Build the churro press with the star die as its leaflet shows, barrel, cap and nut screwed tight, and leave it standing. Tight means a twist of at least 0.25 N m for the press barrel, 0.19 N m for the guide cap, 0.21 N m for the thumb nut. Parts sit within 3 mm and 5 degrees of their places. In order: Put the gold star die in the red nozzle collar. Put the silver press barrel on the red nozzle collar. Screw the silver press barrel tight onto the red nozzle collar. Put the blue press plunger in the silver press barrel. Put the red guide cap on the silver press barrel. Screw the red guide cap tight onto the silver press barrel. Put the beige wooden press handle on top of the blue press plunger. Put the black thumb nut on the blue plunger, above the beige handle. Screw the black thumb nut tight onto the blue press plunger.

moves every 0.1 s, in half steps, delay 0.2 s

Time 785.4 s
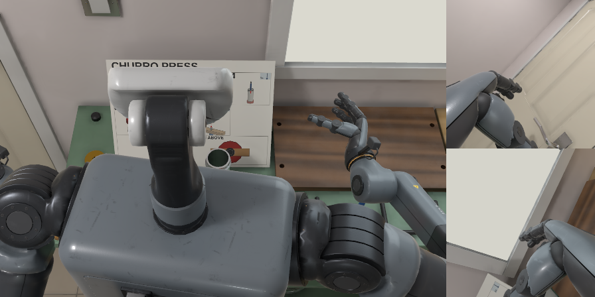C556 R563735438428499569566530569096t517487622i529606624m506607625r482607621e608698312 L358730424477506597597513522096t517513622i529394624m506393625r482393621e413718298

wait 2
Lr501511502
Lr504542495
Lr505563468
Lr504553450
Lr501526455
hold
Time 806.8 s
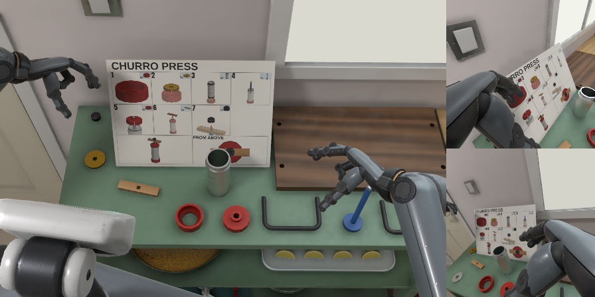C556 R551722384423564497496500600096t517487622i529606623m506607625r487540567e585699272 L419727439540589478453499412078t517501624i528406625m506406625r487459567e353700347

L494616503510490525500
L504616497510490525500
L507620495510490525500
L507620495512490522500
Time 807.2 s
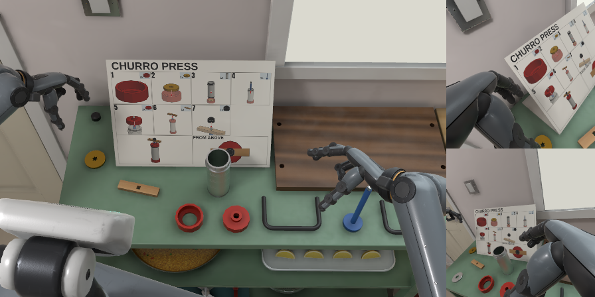C556 R551722384423564497496500600096t517487622i529606623m506607625r487540567e585699272 L413749443523597488460498408078t517500624i528406625m506406625r487459567e355705345

L505618495512490522500
L507608495512492522500
L509588494509494517500
L508568497504496510500
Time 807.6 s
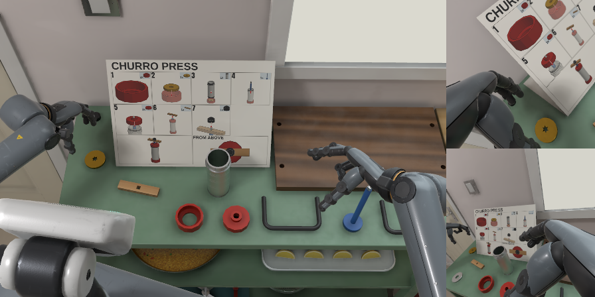C556 R551723384423564497496500600096t517487622i529606623m506607625r487540567e585699272 L413775443506600497467499405078t517500624i528406625m506406625r487459567e361716342

L506556497
L502546498
L502528498
hold
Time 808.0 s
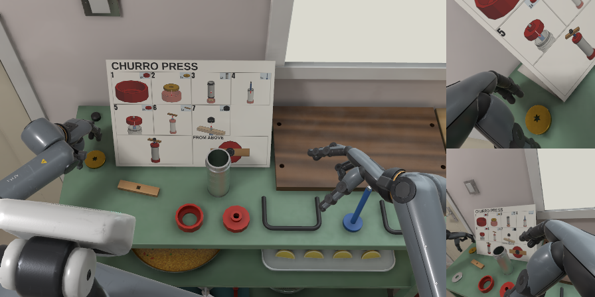C556 R551723384423564497496500600096t517487622i529606623m506607625r487540567e585699272 L414789442500600499470499405078t517500624i528406625m506406625r487459567e367722341

hold
hold
hold
L505500503
L509502505
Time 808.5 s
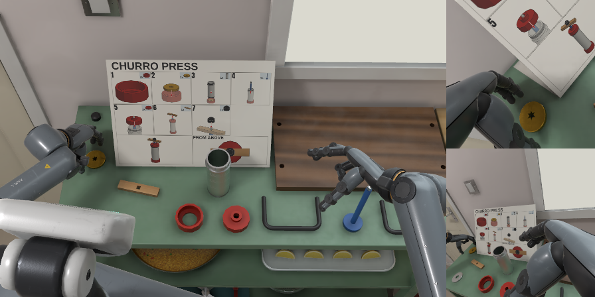C556 R551723384423564497496500600096t517487622i529606623m506607625r487540567e585699272 L414791442500600500470500405078t517500624i528406625m506406625r487459567e367723341

L511500504
L511500502
L508504501
L502510500
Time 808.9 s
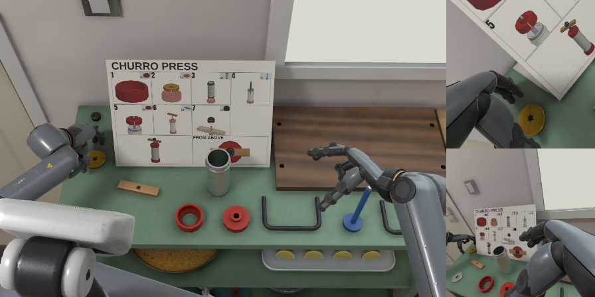C556 R551723384423564497496500600096t517487622i529606623m506607625r487540567e585699272 L416791443500600500470500405078t517500624i528406625m506406625r487459567e368723342

L500512500
L500510500
L500510500
L500512500
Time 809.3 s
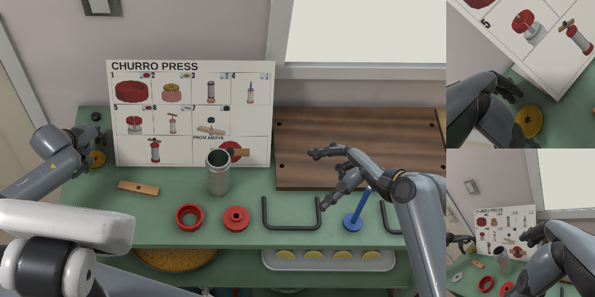C556 R551723384423564497496500600096t517487622i529606623m506607625r487540567e585699272 L417793443500600500470500405078t517500624i528406625m506406625r487459567e370724343

L500512500
L500510500
L500510500
L500510500
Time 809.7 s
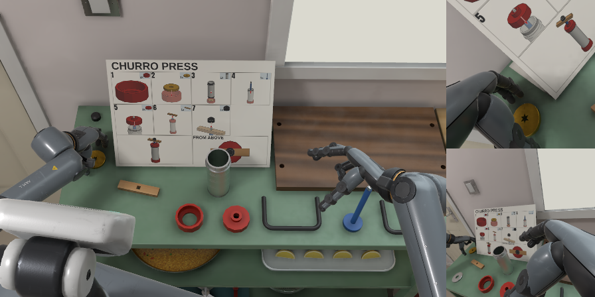C556 R551723384423564497496500600096t517487622i529606623m506607625r487540567e585699272 L417796443500600500470500405078t517500624i528406625m506406625r487459567e371725343

L500512500
L500512500
L500500500m500499500
hold
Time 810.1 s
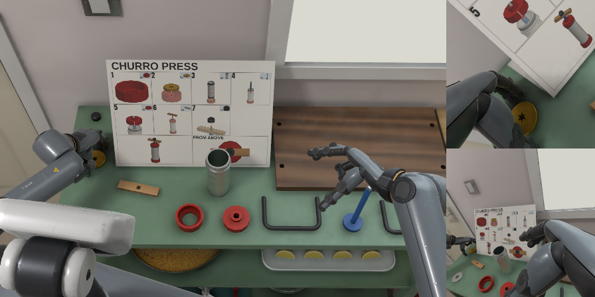C556 R551723384423564497496500600096t517487622i529606623m506607625r487540567e585699272 L417798443500600500470500405077t517500624i528406625m506407624r487459567e372726343

hold
hold
hold
hold
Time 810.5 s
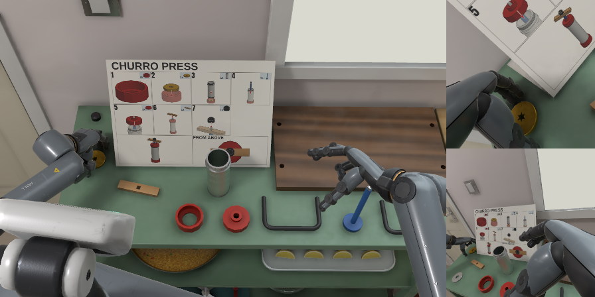C556 R551723384423564497496500600096t517487622i529606623m506607625r487540567e585699272 L417798443500600500470500405078t517500624i528406625m506406624r487459567e371726343

Lt500499500m500501500
L498498502t500493500i499506500m500506500
L498494502t500488500i499511500m500512500
Lt500490500i500505500m500505500r500500499
Lt501476498i499511500m500511499r500500497
L500500500t500499500i500503500m500503500r500501500
Lt500493500i500506500m500506500r500501500
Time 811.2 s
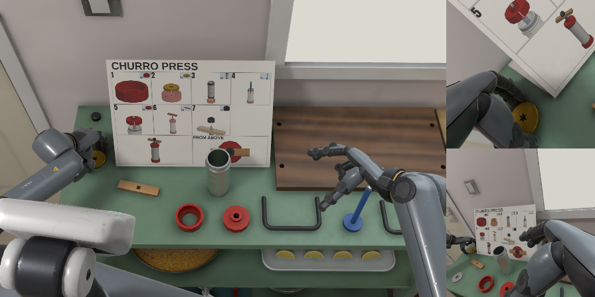C556 R551723384423564497496500600096t517487622i529606623m506607625r487540567e585699272 L417797444500600500470500405055t517487624i527415625m506415624r487459566e371725343

Lt499508501i500499500m500500501r500500502
Lt499505500
Lt500499500i500501500m500501500
Lt500491499i500504500m500504499r500500498
Lr500500497
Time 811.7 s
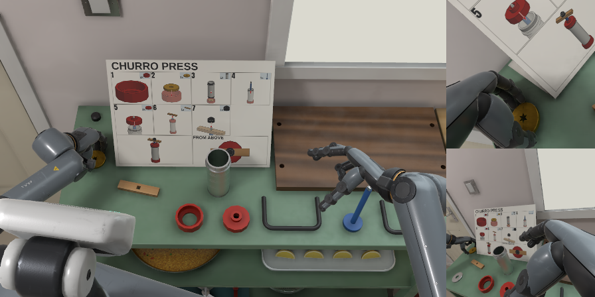C556 R551723384423564497496500600096t517487622i529606623m506607625r487540567e585699272 L417797444500600500470500405054t517488624i527418625m506418625r487460567e371725343

Li500504499
Lm500504499r500500498
Li500504500m500504500
Lt501495499r500499498
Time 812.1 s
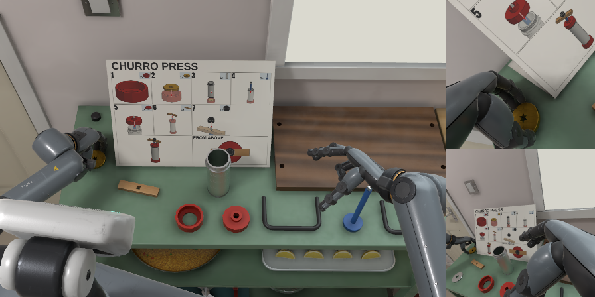C556 R551723384423564497496500600096t517487622i529606623m506607625r487540567e585699272 L417797444500600500470500405045t516482623i526421624m506420624r487460564e371725343

Lt501494499i500503500m500504500
Lt501493499i500504499m500505499
Lt501493499i500504499m500505499r500500499
Lt500493499i500504500m500506499r500500499
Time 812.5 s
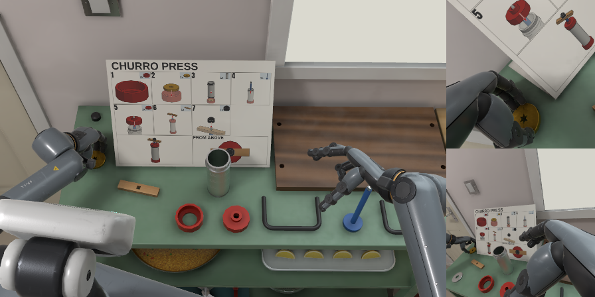C556 R551723384423564497496500600096t517487622i529606623m506607625r487540567e585699272 L417797444500600500470500405039t517478623i526424624m506421624r487459562e371725343

Lt501492499r500500498
Lt501491499i500504500m500507499
Lt501490499r500499498
hold
Lt501488497i500505499m500508498r500499498
hold
Lt501486497i500506499m500509498
hold
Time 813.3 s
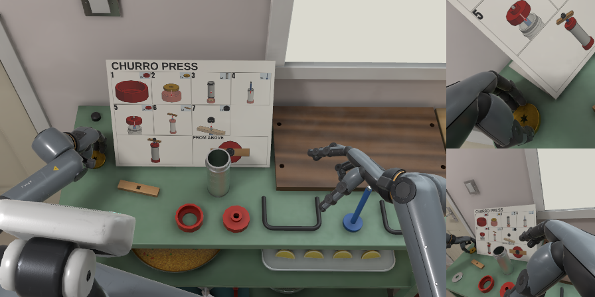C556 R551723384423564497496500600096t517487622i529606623m506607625r487540567e585699272 L417797444500600500470500405038t517478623i526425624m506422625r487458558e371725343

hold
L498476498m500510498r500500499
L500442500500502500500
L501404504502514500500
L506388497500528500500
L531398479500538500500t501488497i499507499m500509498
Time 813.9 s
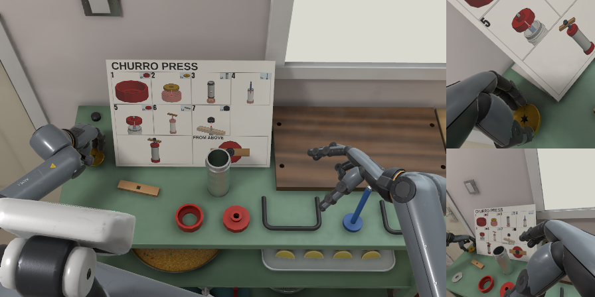C556 R551723384423564497496500600096t517487622i529606623m506607625r487540567e585699272 L417789444500600500468500405036t517477623i526427624m506422625r486458557e366721343

L562424459498542500500t501492498i499507499m500506499
L485522510500488500500t499507503i500500501m500501502r500502510
Lt499508504i500500502m500501503
Lt499506504i500500502m500501502
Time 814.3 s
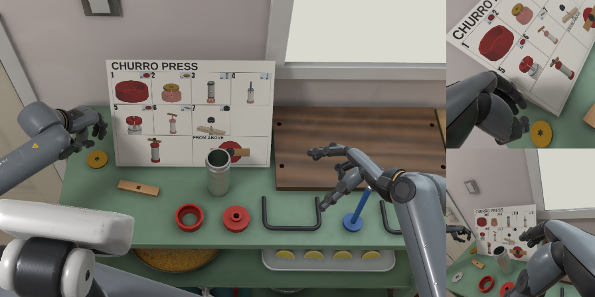C556 R551722384423564497496500600096t517487622i529606623m506607625r487540567e585699272 L423770440500600501447501415008t518460620i525436623m506435622r487458557e361714345

Lt499500501i500503500m500504500
Lt500496500i499506500m500506500
Lt500495500i499506500
L500500500m500505500
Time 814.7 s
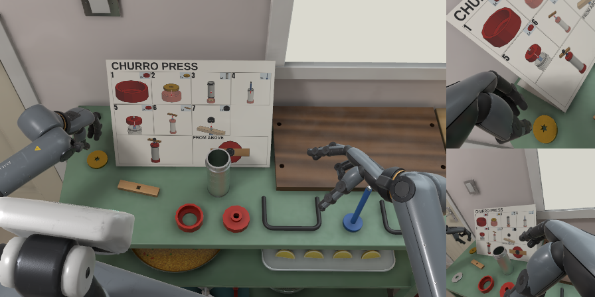C556 R551723384423564497496500600096t517487622i529606623m506607625r487540567e585699272 L417777443500600501458501409014t517467624i525436625m506437625r487460567e362716344

Lt500496500i499506500m500506500
Lt500495500i499506500m500506500
L498502500t500501500i500501500m500499500
L500526500500490500500t500509500i501492500m500491500
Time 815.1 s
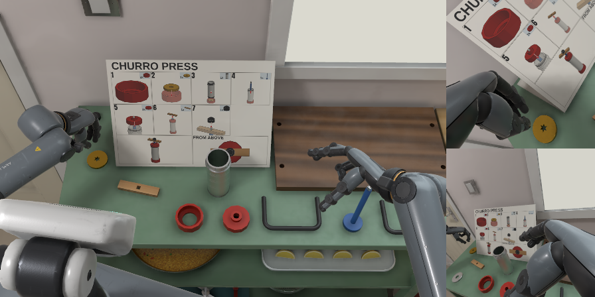C556 R551723384423564497496500600096t517487622i529606623m506607625r487540567e585699272 L418777443500600501458501409003t517462624i524443625m506444625r487460567e362716344

L502560502498476500500t500516500i501484500m500485500
L504576501498470500500t500519500i502483500m500483500
L504572501500472500500t500519500i502482500m500482500
L502546500500482502500t500519500i502482500m500482500
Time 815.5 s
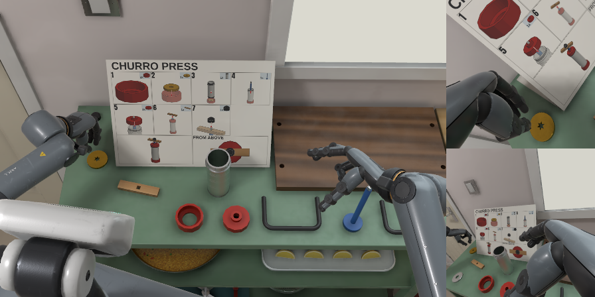C556 R551722384423564497496500600096t517487622i529606623m506607625r487540567e585699272 L417785444500600500468500405021t517471624i525434625m506434625r487460567e368723343

L500518498500492502500t500519500i502482500m500482500
L500502498502498500500t500515500i501486500m500486500
L500500498
hold
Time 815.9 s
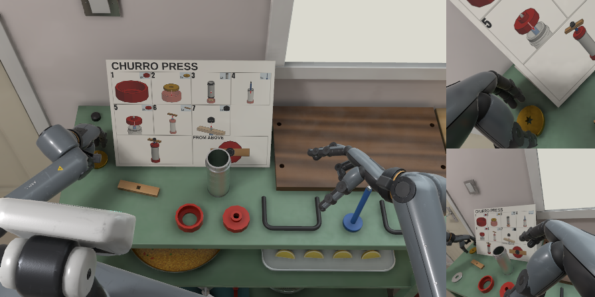C556 R551723384423564497496500600096t517487622i529606623m506607625r487540567e585699272 L418793444500600500479499402066t517494624i527412625m506412625r487460567e372727342

hold
L500500502
hold
L500504500
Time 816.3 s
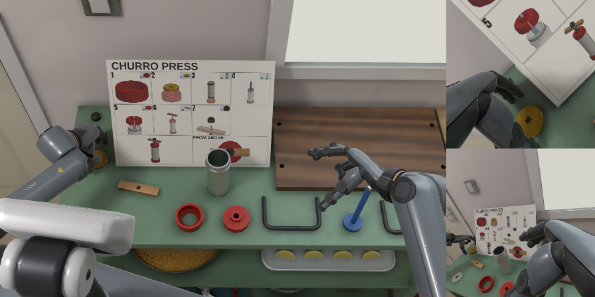C556 R551723384423564497496500600096t517487622i529606623m506607625r487540567e585699272 L418793444500600500479500402077t517500624i528407625m506407625r487460567e372727342

L500510500
L500512500
L502512500
L502510500
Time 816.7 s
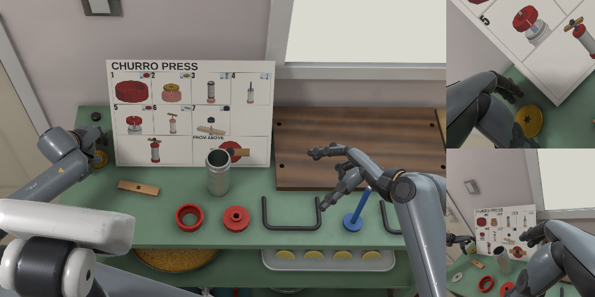C556 R551723384423564497496500600096t517487622i529606623m506607625r487540567e585699272 L418795444500600500479500402077t517500624i528407625m506407625r487460567e373727342

L500510500
L500512500
L500512500
L500510500
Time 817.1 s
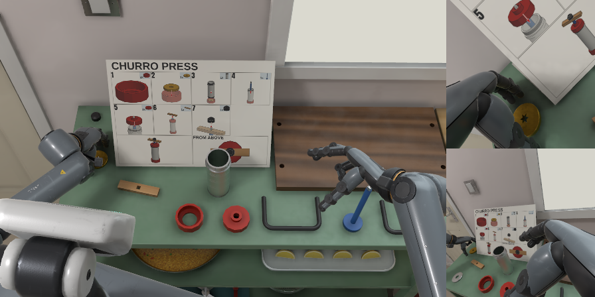C556 R551723384423564497496500600096t517487622i529606623m506607625r487540567e585699272 L418797444500600500479500402077t517500624i528407625m506407625r487460567e374728342

L500510500
L500500500m500499500
L500498498m500498500
hold
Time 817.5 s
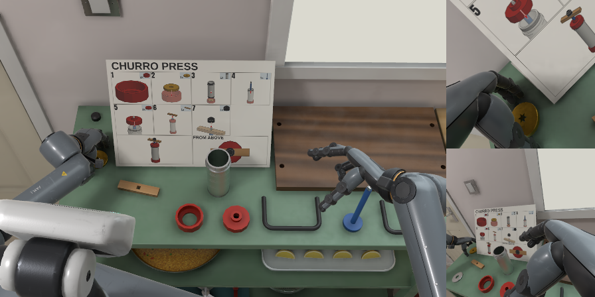C556 R551722384423564497496500600096t517487622i529606623m506607625r487540567e585699272 L418798444500600501479501402077t517500624i528407625m506407625r487460567e375728342

hold
hold
hold
L500498500t500499500m500503500
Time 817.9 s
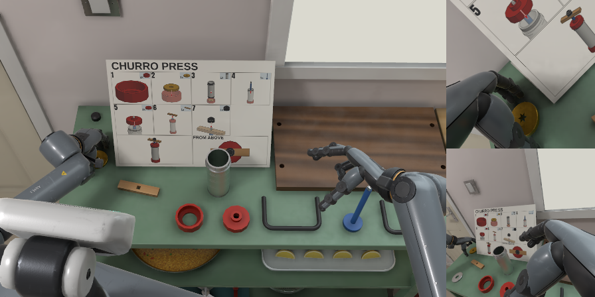C556 R551723384423564497496500600096t517487622i529606623m506607625r487540567e585699272 L418798444500600500479500402078t517500624i528407625m506406625r487460567e375728342

L500496500t500493500i499506500m500508500
Lt500490500i499509500m500512500
Lt500490500i499509500m500505500
Lt500498500i500502500m500505500
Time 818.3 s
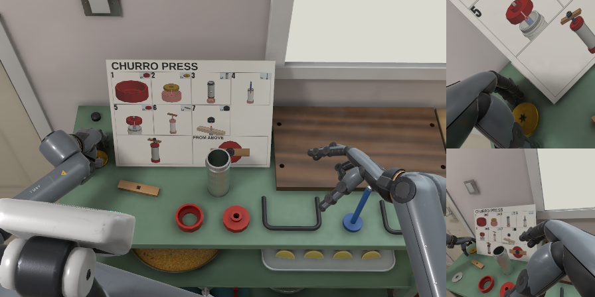C556 R551723384423564497496500600096t517487622i529606623m506607625r487540567e585699272 L418797444500600500479500402067t517495624i527412625m506413625r487460567e374728342

Lt500498500i500502500
Lt500498500i500503500m500503500
Li500502500
Lt500501500i500498500
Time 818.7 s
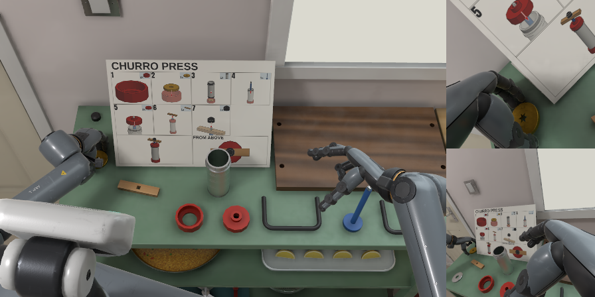C556 R551723384423564497496500600096t517487622i529606623m506607625r487540567e585699272 L418797444500600500479500402056t517490624i527417625m506417625r487460567e374728342

Lt500496499i500501499m500504499r500500499
Lt500490499i500504499m500507499r500500497
Lt500486498i499507499m500509498
Lt500495500i500502500m500504500r500500497
Lt500495500i500503500m500506500r500500497
Lt500497500i500503500m500505500
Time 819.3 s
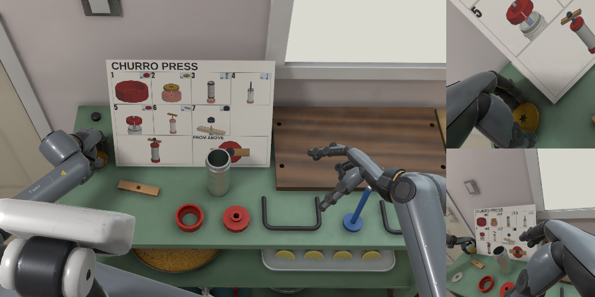C556 R551722384423564497496500600096t517487622i529606623m506607625r487540567e585699272 L418797444500600500479500402045t517483623i526421624m506422624r487460564e374728342

Lt500495500m500506500r500499498
Lt500494499i500503500m500506499
Lr500499499
Lt501494499i500502500m500506498r500500499
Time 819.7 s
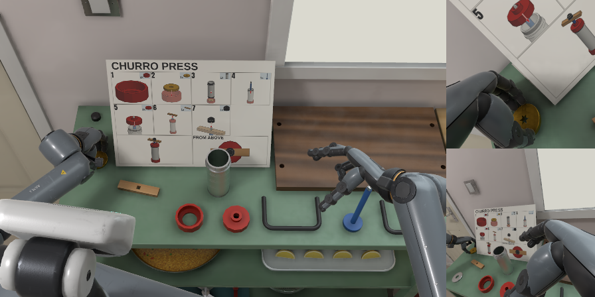C556 R551723384423564497496500600096t517487622i529606623m506607625r487540567e585699272 L418797444500600500479500402041t517480623i526424624m506423625r487459561e374728342

Lt501494499i500502500m500507498r500500498
Lt501492499i500503500
Lm500508498
Lt501490498i500503499r500499499
Lt501489498i500503499m500509498r500499499
hold
Lt501488498i500503500r500500498
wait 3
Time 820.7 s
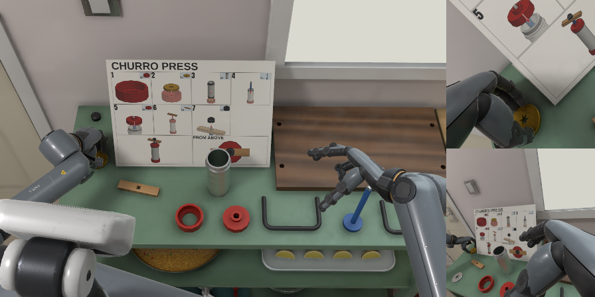C556 R551723384423564497496500600096t517487622i529606623m506607625r487540567e585699272 L418797444500600500479500402037t517479623i526427624m506423625r487458558e374728342

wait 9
L498502498
L498500498
L500496498
L500494500t501494499i500501500m500507498r500499499
L500490500
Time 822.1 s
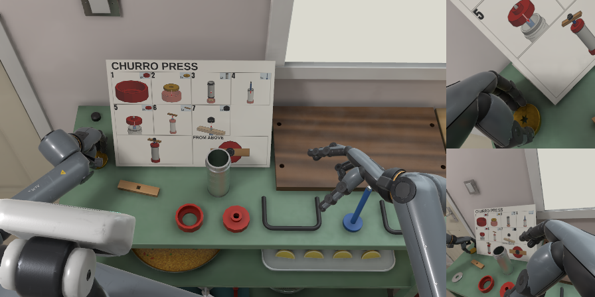C556 R551723384423564497496500600096t517487622i529606623m506607625r487540567e585699272 L418796444500600500479500402037t517479623i526427624m506423625r487458557e374728341

L500486500
Lt500497499i500498500m500505499
L500496500t500495499i500501500m500507499
Lt500495500i500504500m500506500
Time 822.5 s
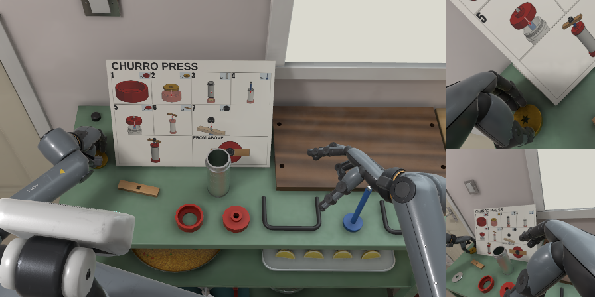C556 R551722384423564497496500600096t517487622i529606623m506607625r487540567e585699272 L418794444500600500479500402032t518476623i526427624m506427624r486457556e373727342

Lt499503501i500501500m500500501r500503511
Lt499500501i500504500m500503501
Lt499499501i500504500m500503501
hold
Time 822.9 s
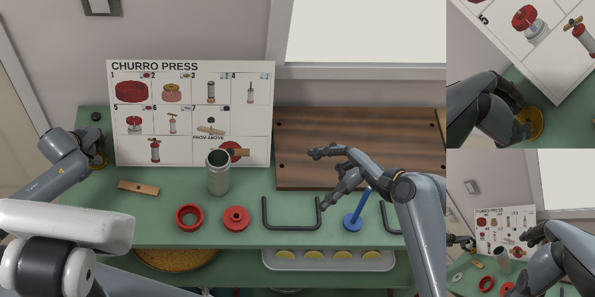C556 R551723384423564497496500600096t517487622i529606623m506607625r487540567e585699272 L418794444500600500479500402027t517474623i526429624m506432624r487459561e373727342

Lt500496500i500504500m500505500
Lt500496500i500504500m500505500
Lt500496500i500504500m500505500
Lt500496500i500504500m500505500
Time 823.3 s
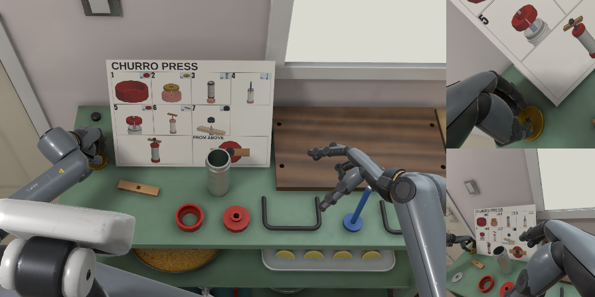C556 R551723384423564497496500600096t517487622i529606623m506607625r487540567e585699272 L418794444500600500479500402020t517471623i525434624m506436625r487460567e373727342

Lt500496500i500504500m500505500
Lt500496500i500504500m500505500
Lt500496500i500504500m500505500
Lt500496500i500504500m500506500
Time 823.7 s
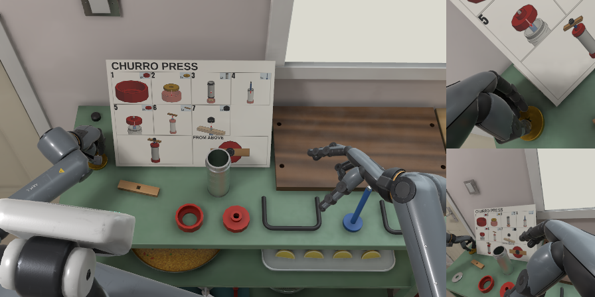C556 R551723384423564497496500600096t517487622i529606623m506607625r487540567e585699272 L418794444500600500479500402009t517466623i525439624m506443625r487460567e373727342

Lt500496500i500504500m500504500
Lt500502500i500499500m500495500
L499498496502506500500t500508500i501493500m500488500
L500498490504512499500t500514500i501487500m500483500
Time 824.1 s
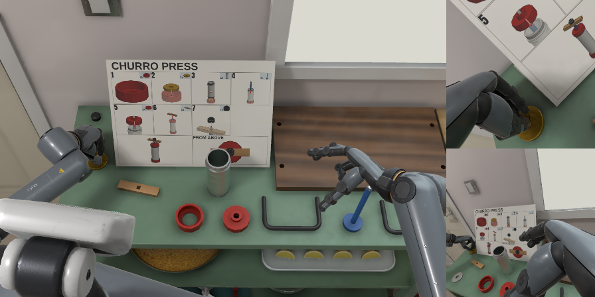C556 R551723384423564497496500600096t517487622i529606623m506607625r487540567e585699272 L418794444500600500479500402000t517462624i524443625m506448625r487460567e373727342

L498500490504510499500t500517500i502483500m500482500
Lt500519500i502482500m500481500
Lt500519500i502482500m500481500
Lt500516500i501485500m500485500
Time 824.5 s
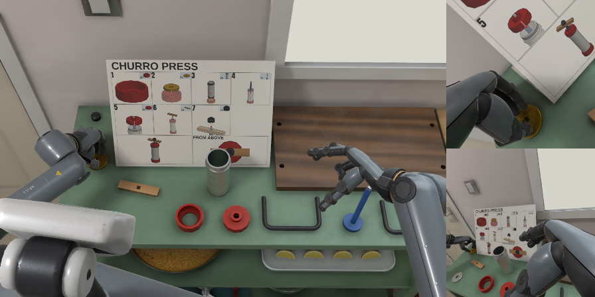C556 R551722384423564497496500600096t517487622i529606623m506607625r487540567e585699272 L418794442500600503473503404032t517477624i526429625m506429625r487460567e371726340

Li501491500
hold
hold
hold
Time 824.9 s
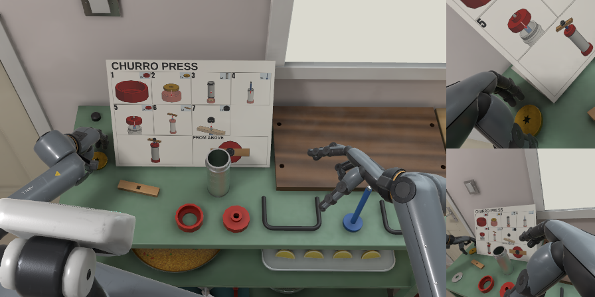C556 R551723384423564497496500600096t517487622i529606623m506607625r487540567e585699272 L418794442500600502473502404067t517495624i527412625m506412625r487460567e371726340

hold
L500502500
L500506500
L500508500
L500508500
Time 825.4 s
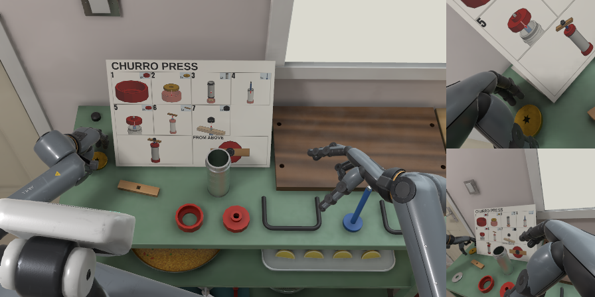C556 R551723384423564497496500600096t517487622i529606623m506607625r487540567e585699272 L418795442500600502473502404068t517496624i527411625m506411625r487460567e371727340

L500508500
L500508500
L500508500
L500508500
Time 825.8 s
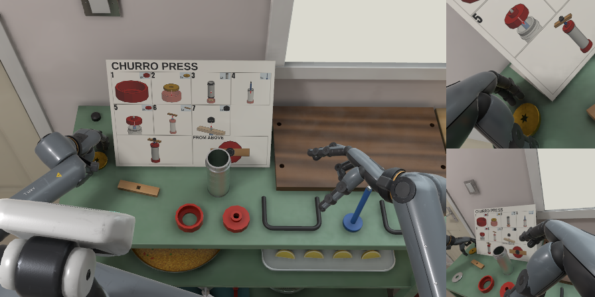C556 R551723384423564497496500600096t517487622i529606623m506607625r487540567e585699272 L418797442500600502473502404068t517496624i527411625m506411625r487460567e372727340

L500508500
L500508500
hold
L500500498
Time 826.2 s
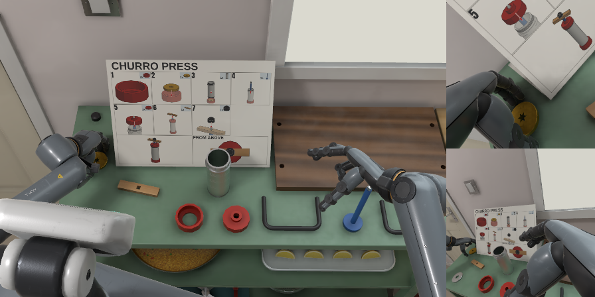C556 R551722384423564497496500600096t517487622i529606623m506607625r487540567e585699272 L418798443500600503473503404069t516496624i527411625m506411625r487460567e373728341

hold
L498500500
hold
hold
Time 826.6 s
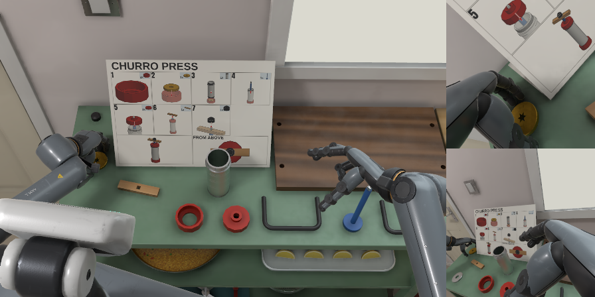C556 R551723384423564497496500600096t517487622i529606623m506607625r487540567e585699272 L418798443500600502473502404068t517496624i527411625m506411625r487460567e373728340

hold
Lt500495500i499505500m500505500
hold
Lt500495500i499505500m500505500
Lt500495500i500505500m500505500
Lt500495500i500505500m500505500
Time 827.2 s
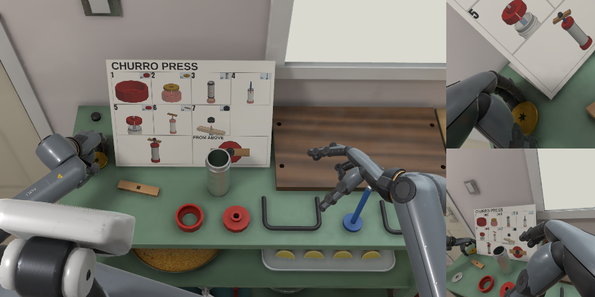C556 R551723384423564497496500600096t517487622i529606623m506607625r487540567e585699272 L418798442500600502473502404060t517492624i527416625m506416625r487460567e373727340

Li500505500m500500499
Lt500496500i500505500
Lt500496500i500501500m500498500
Lt500499500m500501500
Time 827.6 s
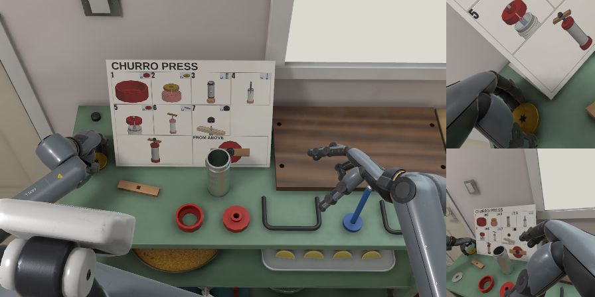C556 R551723384423564497496500600096t517487622i529606623m506607625r487540567e585699272 L418798443500600502473502404054t517489624i527421625m506418624r487460567e373727340

Lt501496500i500502500m500503500r500500499
Lt501492500i500505500m500505500r500500497
Lt501491499
Lt501490499i500506499m500504499r500500497
Lm500504499r500500497
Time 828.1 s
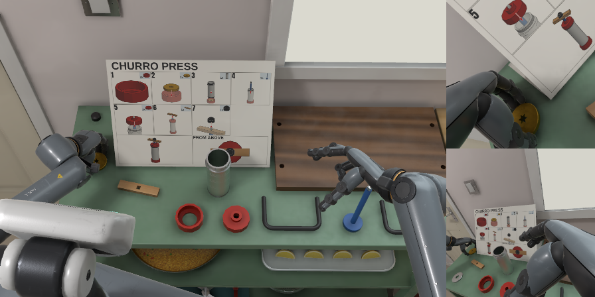C556 R551723384423564497496500600096t517487622i529606623m506607625r487540567e585699272 L418798443500600502473502404051t517488624i526421625m506420624r487460565e373727340

Lt500490499i499507499r500500497
Lr500500497
Lr500500497
L500500500
